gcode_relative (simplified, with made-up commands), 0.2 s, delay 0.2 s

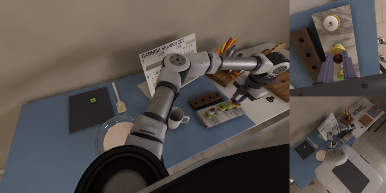R 395 -590 118, 0 0 -100, -100 4 0, 18. Base. Head -22 52. Camera 240 -28 606, 57 -23 -79, -38 -93 0

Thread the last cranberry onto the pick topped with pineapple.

G91 G1 X0.1 Y-0.1 Z-0.6 A0.0 B0.0 C0.0 S16.0
